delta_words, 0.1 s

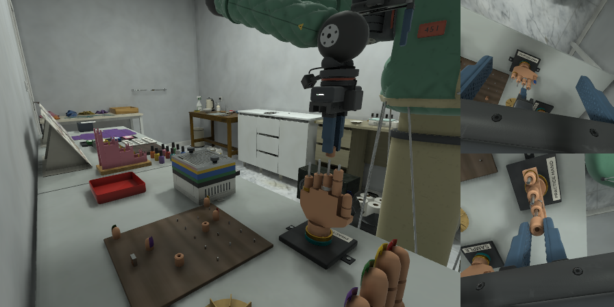R 211 125 497, 0 100 0, 79 0 61, 18. L 355 -95 649, 0 100 0, 75 0 -66, 110. Base. Camera 1167, 0 27 96, 100 2 0

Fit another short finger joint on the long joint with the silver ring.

R left 1 down 12 near 1 close 18 L right 0 tipaway 0
